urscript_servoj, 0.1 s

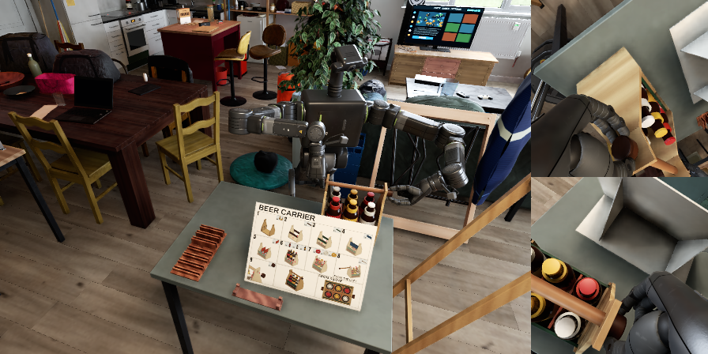R joints 109 43 -95 119 91 -81 99, 389 -95 238, -34 31 -89, 87 -26 -42, 15, tips 14 26 124, 15 66 126, 6 45 63, -10 43 56, -22 41 51. L joints 84 54 -85 82 138 -79 97, 465 162 236, -27 -96 -1, 0 -1 100, 24, tips 15 -28 125, 24 -66 125, 5 -68 125, -10 -43 56, -22 -42 51. Torso joints 315. Base. Camera 1396 -379 993, -81 4 -59, 4 100 1
servoj([1.8991, 0.7473, -1.6645, 2.0684, 1.5916, -1.4069, 1.7265]) # right
rq_move(215) # right
set_thumb([0.014, 0.026, 0.124]) # right
set_index([0.015, 0.066, 0.126]) # right
set_middle([0.006, 0.045, 0.063]) # right
set_ring([-0.010, 0.043, 0.056]) # right
set_little([-0.022, 0.041, 0.051]) # right
servoj([1.4662, 0.9431, -1.4760, 1.4325, 2.4071, -1.3847, 1.6870]) # left
rq_move(191) # left
set_thumb([0.015, -0.028, 0.125]) # left
set_index([0.024, -0.066, 0.125]) # left
set_middle([0.005, -0.068, 0.125]) # left
set_ring([-0.010, -0.043, 0.056]) # left
set_little([-0.022, -0.042, 0.051]) # left
set_torso([0.315])
set_base([0.000, 0.000, 0.0000])

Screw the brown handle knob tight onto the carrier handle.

servoj([1.8968, 0.7408, -1.6603, 2.0457, 1.6207, -1.4143, 1.7184]) # right
rq_move(254) # right
set_thumb([0.017, 0.055, 0.114]) # right
set_index([0.020, 0.037, 0.114]) # right
set_middle([0.006, 0.045, 0.062]) # right
set_ring([-0.010, 0.043, 0.055]) # right
set_little([-0.021, 0.041, 0.051]) # right
servoj([1.4366, 1.0084, -1.4591, 1.5291, 2.3932, -1.2313, 1.5365]) # left
rq_move(230) # left
set_thumb([0.018, -0.056, 0.115]) # left
set_index([0.021, -0.050, 0.120]) # left
set_middle([0.005, -0.055, 0.121]) # left
set_ring([-0.011, -0.043, 0.056]) # left
set_torso([0.314])
